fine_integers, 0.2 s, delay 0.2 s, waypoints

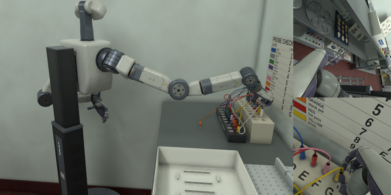R 580 -746 146, 21 18 -96, 75 -66 4, 1, tips 17 35 106, 20 57 108, 7 44 66, -10 42 58, -22 41 54. L 97 28 14, -83 -56 -4, -51 73 45, 96, tips 15 12 123, 21 -106 124, 4 -106 125, -13 -107 122, -28 -104 102. Base. Camera -656 -1246 591, 64 70 -31, 74 -67 1
58012,-74590,14554,-27619,-12579,-4057,115,1703,3454,10568,2010,5730,10789,655,4408,6619,-1026,4197,5764,-2161,4104,5351,9710,2840,1438,8127,-13861,916,9600,1502,1196,12309,2111,-10565,12424,400,-10619,12530,-1256,-10692,12154,-2816,-10436,10223,0,0,0

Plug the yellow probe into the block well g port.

58136,-74606,14540,-27513,-12554,-4029,1193,1737,2815,10696,1761,6633,10730,655,4392,7421,-988,3853,6490,-2061,3904,5851,9836,2683,1451,8194,-13870,861,9600,1501,1195,12310,2111,-10563,12425,400,-10616,12531,-1256,-10692,12153,-2816,-10435,10223,-16,-22,-3
